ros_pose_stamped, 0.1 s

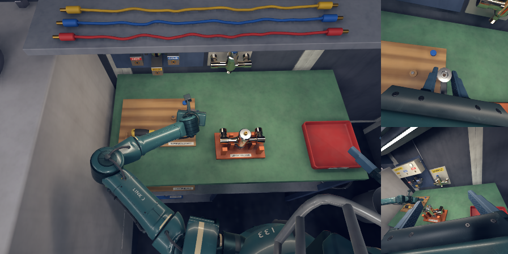R 393 -202 386, 79 54 -29, 53 -84 -12, 110. L 554 314 84, 64 6 -76, 8 -100 0, 32. Base. Camera 88 240 994, 40 7 -91, 19 -98 1
right_pose: {position: {x: 0.3926, y: -0.2015, z: 0.3858}, orientation: {x: -0.781, y: -0.190, z: -0.556, w: 0.212}}
right_gripper: {position: 0.1100}
left_pose: {position: {x: 0.5540, y: 0.3142, z: 0.0840}, orientation: {x: -0.938, y: -0.038, z: -0.343, w: 0.016}}
left_gripper: {position: 0.0316}
base: {forward: 0.0000, left: 0.0000, turn_left: 0.000}

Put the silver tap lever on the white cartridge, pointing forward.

right_pose: {position: {x: 0.3925, y: -0.2017, z: 0.3858}, orientation: {x: -0.781, y: -0.190, z: -0.556, w: 0.212}}
left_pose: {position: {x: 0.5472, y: 0.3017, z: 0.0920}, orientation: {x: -0.938, y: -0.038, z: -0.343, w: 0.016}}
left_gripper: {position: 0.0000}
